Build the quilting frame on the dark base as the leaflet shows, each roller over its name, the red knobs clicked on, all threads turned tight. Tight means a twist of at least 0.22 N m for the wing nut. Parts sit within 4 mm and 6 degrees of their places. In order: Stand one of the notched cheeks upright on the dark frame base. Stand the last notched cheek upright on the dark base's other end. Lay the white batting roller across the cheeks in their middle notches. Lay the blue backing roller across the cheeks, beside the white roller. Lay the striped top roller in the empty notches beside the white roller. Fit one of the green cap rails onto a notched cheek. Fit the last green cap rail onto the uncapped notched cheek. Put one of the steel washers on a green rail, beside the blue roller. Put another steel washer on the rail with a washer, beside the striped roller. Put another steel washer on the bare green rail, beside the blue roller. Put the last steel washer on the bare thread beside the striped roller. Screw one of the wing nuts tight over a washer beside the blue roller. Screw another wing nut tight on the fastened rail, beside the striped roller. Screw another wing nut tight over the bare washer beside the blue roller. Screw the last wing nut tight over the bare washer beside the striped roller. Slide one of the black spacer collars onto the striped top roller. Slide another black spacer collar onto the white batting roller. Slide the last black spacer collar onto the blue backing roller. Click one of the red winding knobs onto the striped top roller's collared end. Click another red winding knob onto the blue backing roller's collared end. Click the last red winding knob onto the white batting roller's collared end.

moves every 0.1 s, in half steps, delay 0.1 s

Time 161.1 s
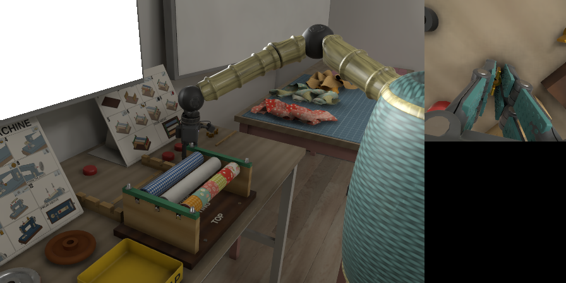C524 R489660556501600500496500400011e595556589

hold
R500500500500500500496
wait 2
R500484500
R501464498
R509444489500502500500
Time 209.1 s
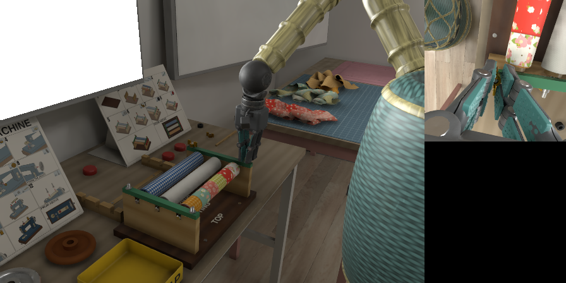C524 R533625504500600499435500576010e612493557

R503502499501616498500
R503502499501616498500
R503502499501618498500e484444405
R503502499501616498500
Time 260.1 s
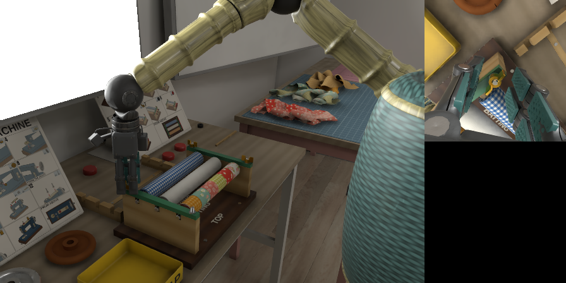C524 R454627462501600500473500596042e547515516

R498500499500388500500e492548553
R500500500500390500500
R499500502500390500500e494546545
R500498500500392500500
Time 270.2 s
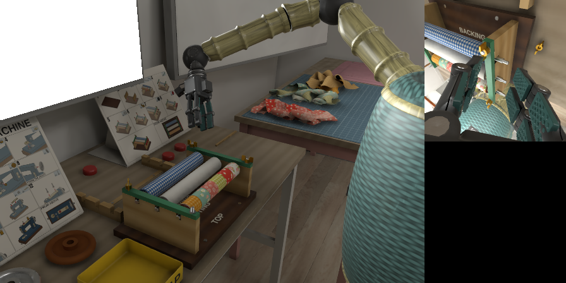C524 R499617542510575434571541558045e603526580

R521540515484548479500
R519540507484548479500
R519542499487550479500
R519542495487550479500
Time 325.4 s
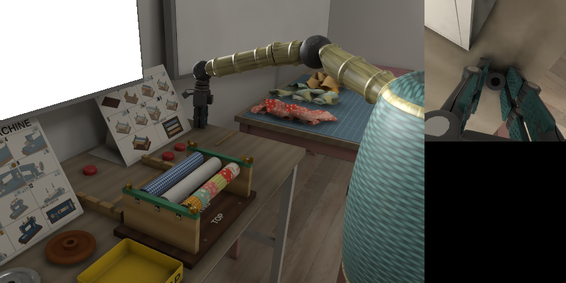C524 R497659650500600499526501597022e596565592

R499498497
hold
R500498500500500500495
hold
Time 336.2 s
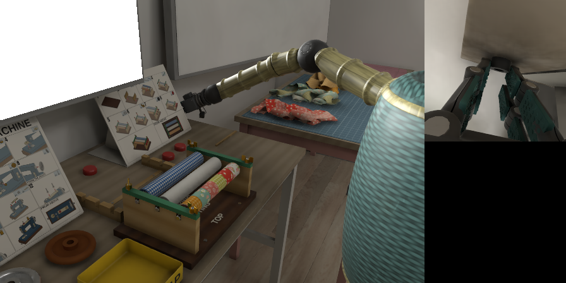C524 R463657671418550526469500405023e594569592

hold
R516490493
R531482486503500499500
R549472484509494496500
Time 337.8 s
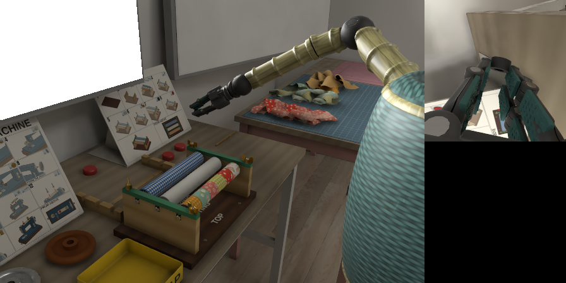C524 R494645648421558517540571442023e632546597

R514498448540466484500
R513500445540466484500
R512500444541468485500
R510498443541466485500
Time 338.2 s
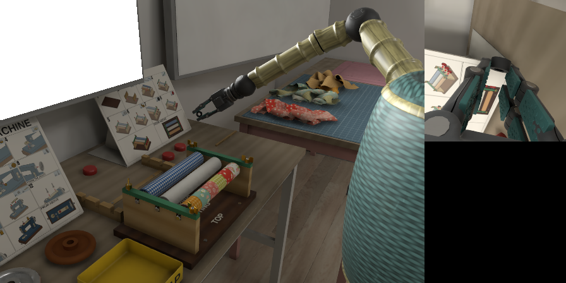C524 R497645636423562516559578479023e634539595

R512500444539464485500
R511498442538462487500
R512498440538462490500
R510498439537460492500
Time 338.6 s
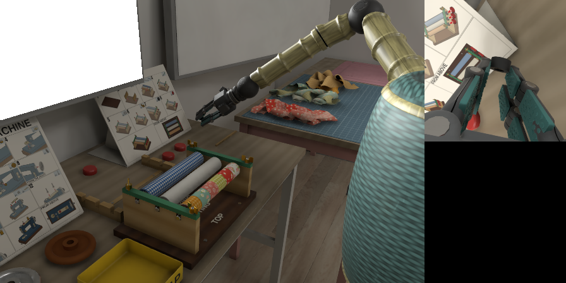C524 R500645624425565514566572520023e634533592

R511498437535456492500
R511500437532456493500
R511500437529454494500
R510498436527452497500
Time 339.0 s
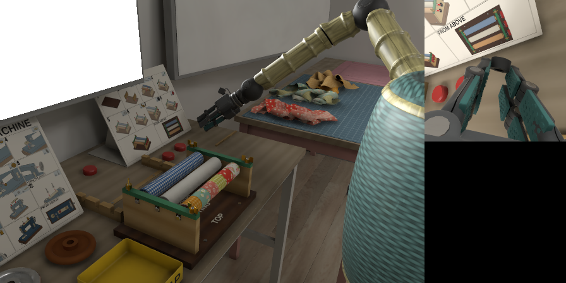C524 R502645610425566505556559559023e637531592

R510496436526450499500
R511496434524450498500
R510498436522450499500
R510498436519448499500
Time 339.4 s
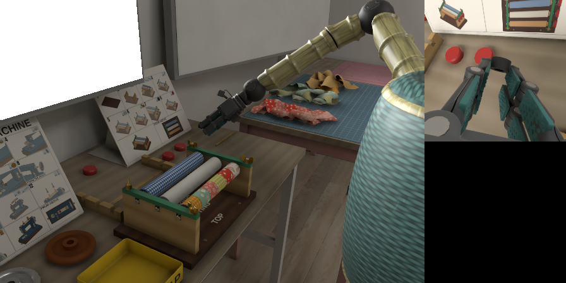C524 R504645595427567489528544585023e644536594

R510498439519448499500
R510498439519448499500
R510498436519448499500
R510498436520448498500
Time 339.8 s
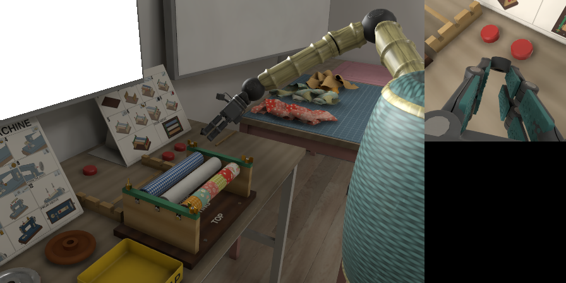C524 R507644582435571472492531595023e648543597

R510498436520448498500
R511500434519448499500e488516505
R510500436519450499500e480510502
R510500436520450498500e472502500
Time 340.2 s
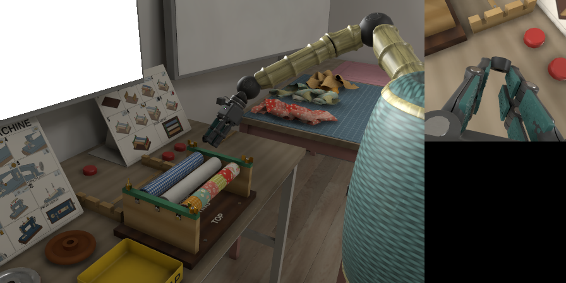C524 R509644568449576460455516588023e645545598

R508498435522448499500e467494497
R508500435521448500500
R508500435519450499500
R506500441517456498500
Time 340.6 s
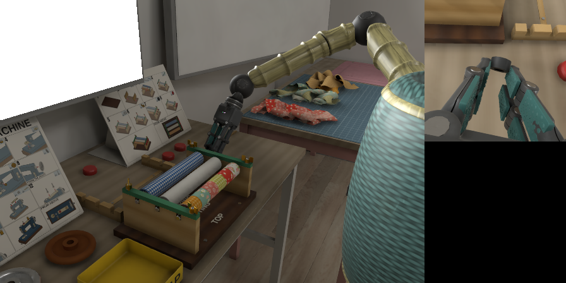C524 R511644553466583456425504566023e637543596

R504500449515462497500
R496500456510476499500
R488500465
R491500481500498500500
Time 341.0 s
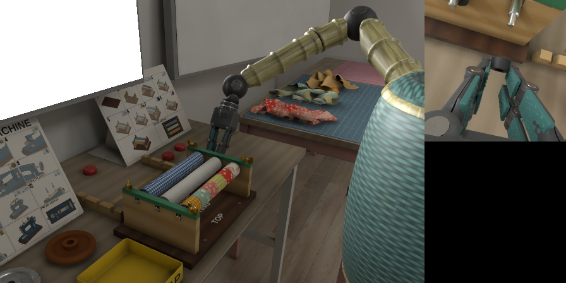C524 R510644544475587457414500550023e629539594

hold
hold
hold
R497484494
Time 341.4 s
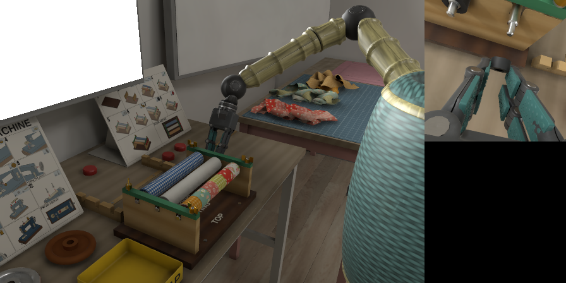C524 R510644543475587457413500550023e628540594

R495470488
R494466483
R490472478
R486486476
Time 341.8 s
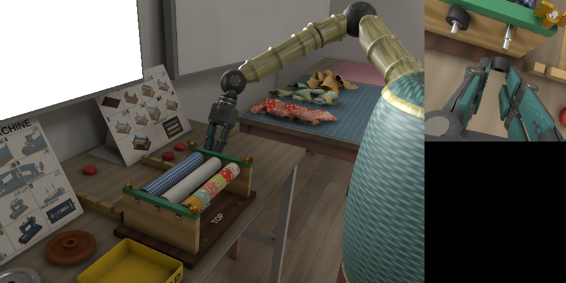C524 R508638540475587457413500550023e627536592

R486496476
R488500477
R489500480e487502499
R489498482
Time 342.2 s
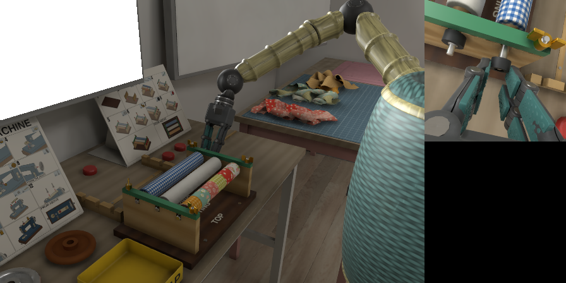C524 R506637535475587457413500550023e623534591

R491500483
R493500489
R498500496
hold
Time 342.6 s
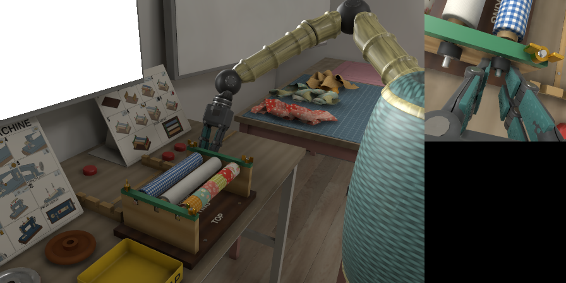C524 R504637533475587457413500550023e621534590

hold
R500500500500500500513
hold
hold
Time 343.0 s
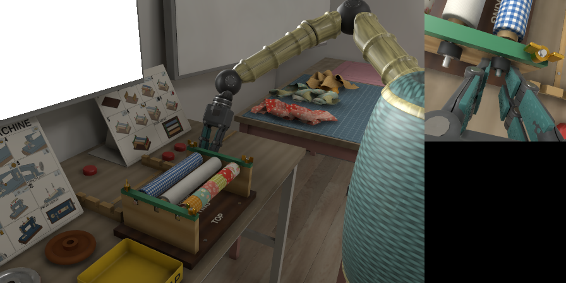C524 R505638533475587457413500550036e622534591

hold
R500498500
R508498514
R515500530502498501500
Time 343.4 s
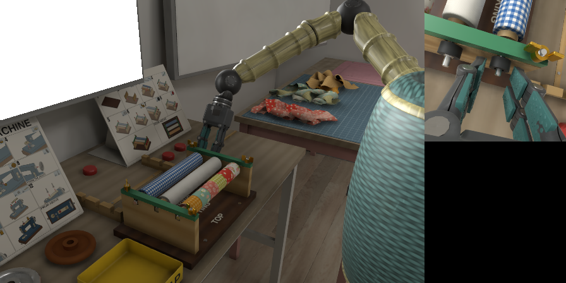C524 R505637533475587457413500550037e622534590

R509500547508492502500
R499500562517486503500
R481500568529478503500
R466500570536470505500
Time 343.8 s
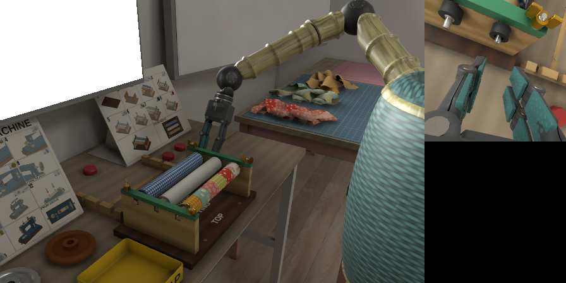C524 R505638547477591465409493540037e624534591

R449502556540466507500
R435506536543466506508e425472466
R416508509544466507500
R401510484542466508509
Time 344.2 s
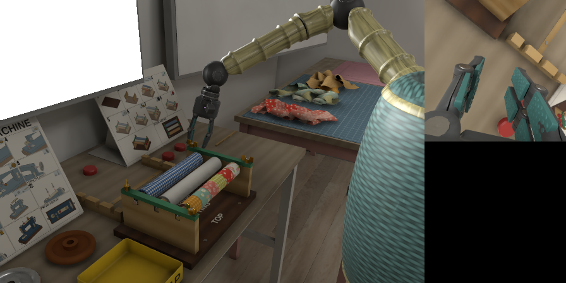C524 R491639556479597488403480511045e608528583

R394510468542466508500
R392510463542466508504e380472421
R393510461542466508500e384480416
R395510462542466508505e390484410
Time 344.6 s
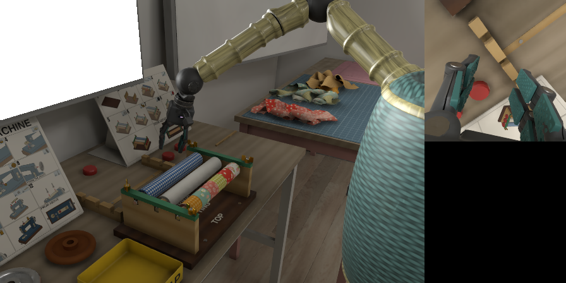C524 R468641549474596511405476479054e583523567

R395508462542466508500e396488405
R395506462542466508504e403494404
R397506463541464510500e410500404
R400506465542464511500e418504403
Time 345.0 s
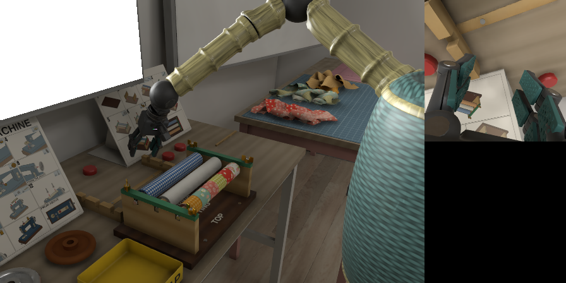C524 R445643542463588531416483448064e562522547

R403504464543466509500e423510406
R402504466542466508500e427520411
R398506477533472507500e435536429
R395506494522480506500e443552451
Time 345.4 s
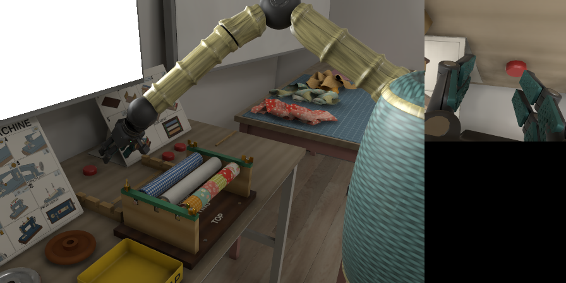C524 R426643536451576543430496428064e549525532

R403506508511488504500e454560471
R421508516505496503500e466560487
R450514515
R476522509
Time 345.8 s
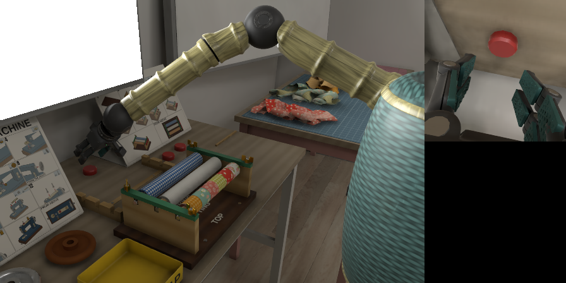C524 R406646539447571546435500424064e538540525

R491516504
hold
hold
R501502498
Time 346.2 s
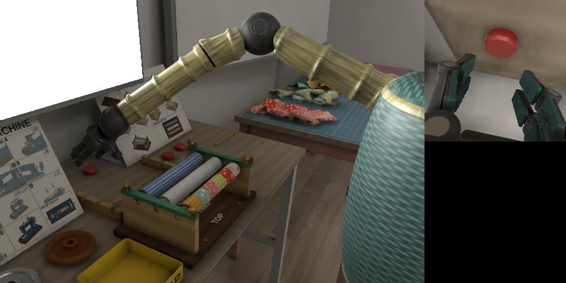C524 R405648539446571546435500424064e537542525

R500504500500498500500
R502510501500496500500
R501518503500492500500
R500526504500492500500
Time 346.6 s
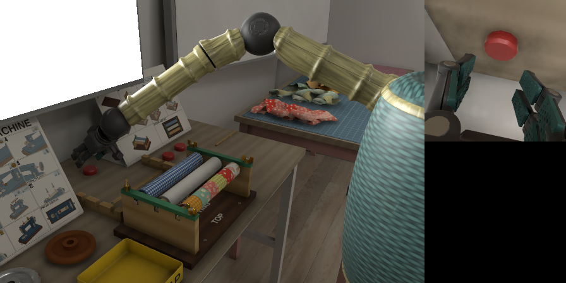C524 R405650539445571544438500421064e537543526

R499530506500494500500
R498528503e497522510
R500522504
R500514504
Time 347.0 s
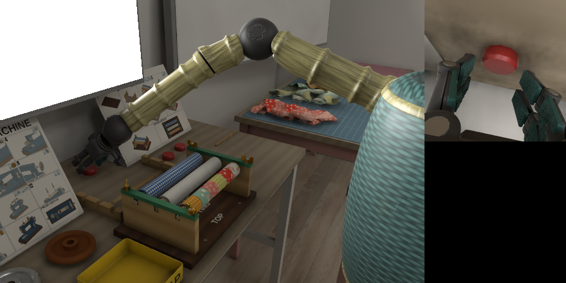C524 R405656540444571542440500420064e536546527

R500504500
hold
R501498498500500500472
R500500500
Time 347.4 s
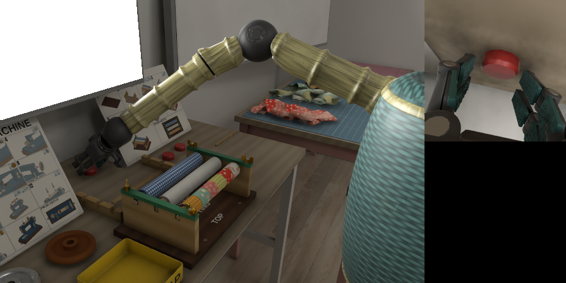C524 R405657541444571542440500420063e536547527

hold
hold
hold
hold
R507484495
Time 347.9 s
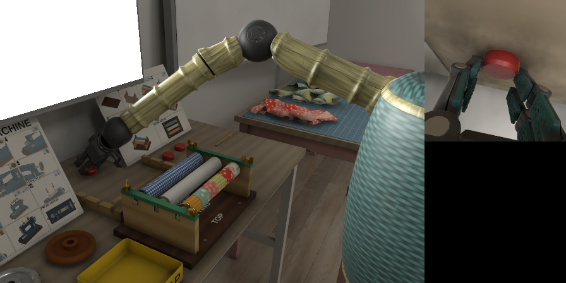C524 R405657541444571542440500420047e536547527

R517468491497502501500
R536462486489508498500
R557470482480514495500e536454533
R580480477469520494500e549454552
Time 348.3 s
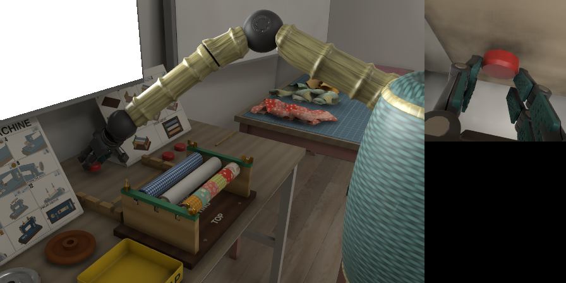C524 R413650538447575540436495424047e541538530

R598482479461526491500e560454563
R609480485458528489500e571460576
R613480492455528490500e581468587
R614482507455528490500e591478595
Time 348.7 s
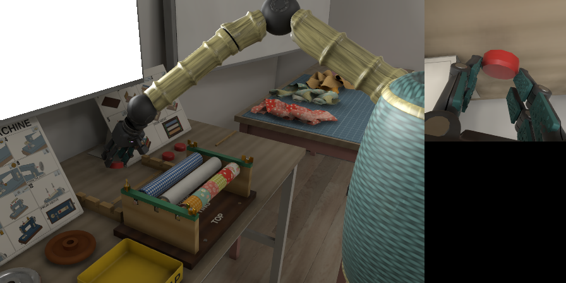C524 R432646535456586527423480440047e552530541

R614480523458528489500e598490601
R609480536459526490500
R605482543461524491500
R606484545462524489500
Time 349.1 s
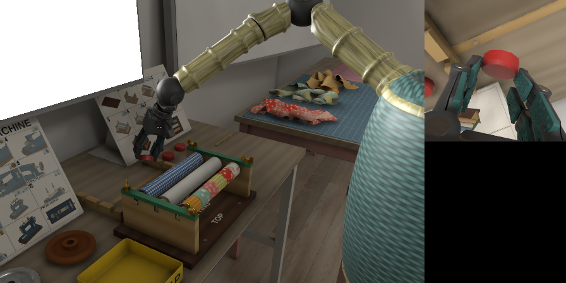C524 R460642541466594505410470468047e579526566

R609484543462524489500e620526591
R612488535461524491500e626534585
R613492529461526491500e627538576
R614494518459526490500
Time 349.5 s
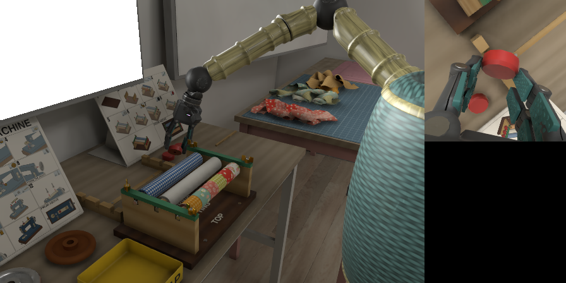C524 R484639549471594484405470494047e605532584

R617498510458526492500
R617504499458526492500
R614510483458526489500
R610516467459526490500e617556534
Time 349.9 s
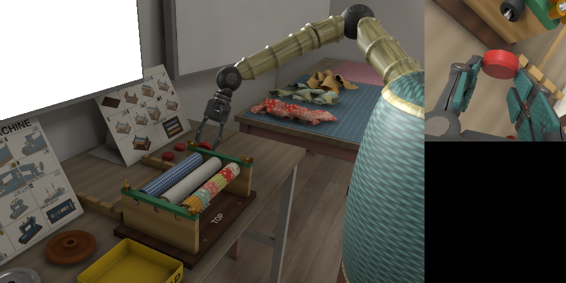C524 R509640549471588462405478522047e633541595

R605522455461524491500e609560527
R597528445463522492500e597556520
R588530440466522491500e587554514
R574526444472518493500
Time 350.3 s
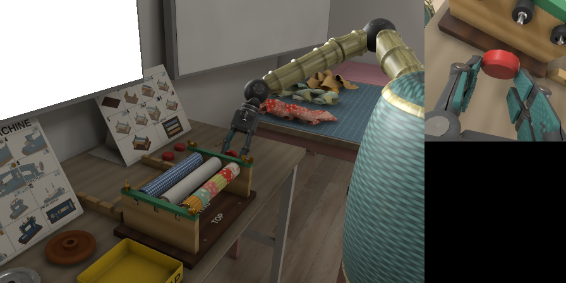C524 R530645537467577445410492543047e655553600

R558520453477514496500
R528512461486508496500
R501506466492504498500
R493502480
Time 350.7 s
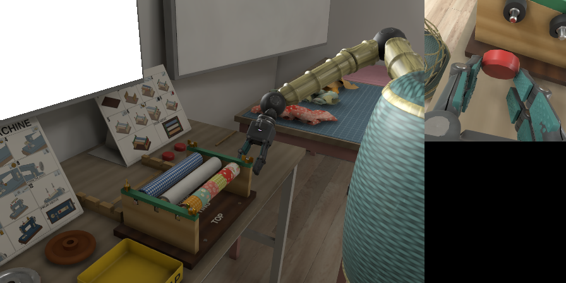C524 R538648528465571439414500550047e661557601

R497500494
hold
hold
hold
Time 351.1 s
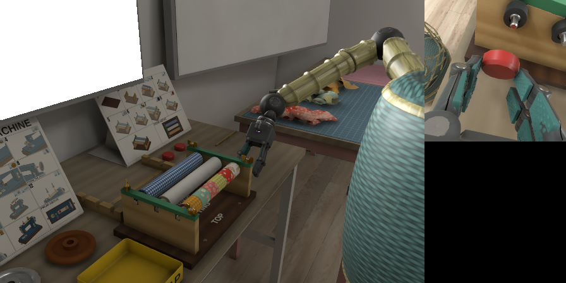C524 R537648528464570439414500550047e660557601

hold
R499484497
R497470494
R495460488
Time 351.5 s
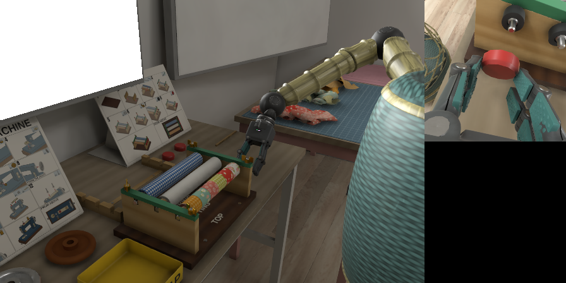C524 R537645527464570439414500550047e661556600

R495458485
R491472483500498500500
R489490480
R488498481
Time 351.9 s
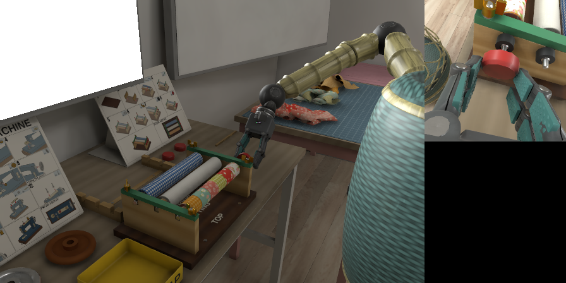C524 R535639524465571438413500550047e658552599

R492498486
R496498491
hold
hold
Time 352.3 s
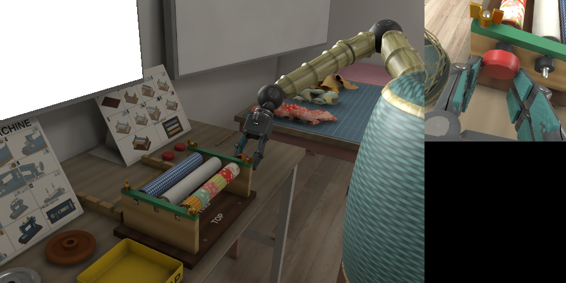C524 R534639522465571438413500550047e656551599

hold
R499500497
R497500494
R495500493
R495500493
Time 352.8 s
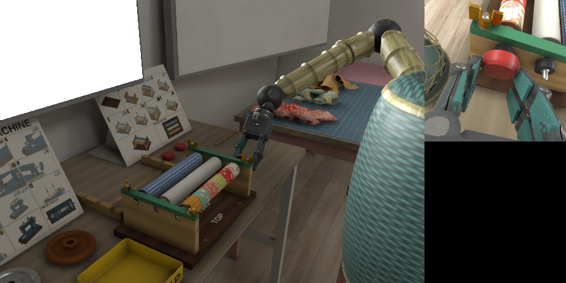C524 R533639521465570438413500550047e655550599

R496500491
R496500491
R494500490
R494500490
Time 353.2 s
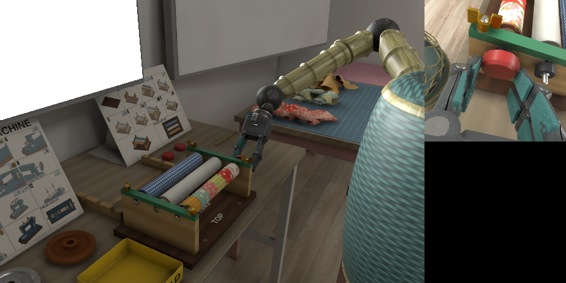C524 R533639519465570438413500550047e653549599

R494500490
R494500487
R492502486
R498500499
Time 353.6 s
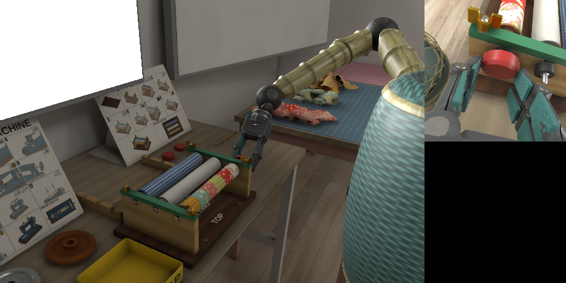C524 R532639519465570438413500550047e652549599

R500502500
hold
hold
hold
hold
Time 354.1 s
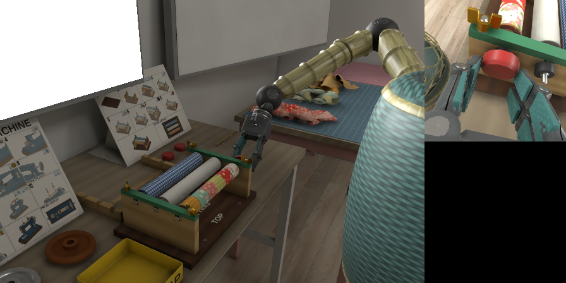C524 R532639519465570438413500550047e653549599

R500502500
R502502504501500498511
hold
hold
hold
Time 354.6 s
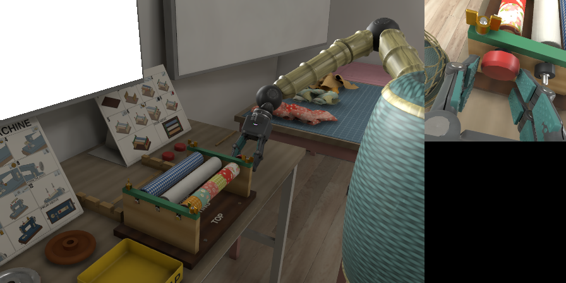C524 R533639520465571438413501550058e653549599

R502498501
R510498515
R517492531
R517460531
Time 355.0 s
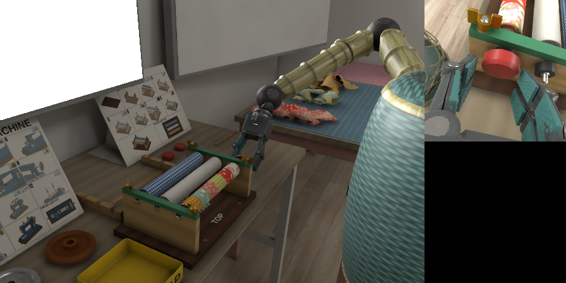C524 R534639522465571439413501550058e658550599

R513426521
R509410512
R506410506
R502428504
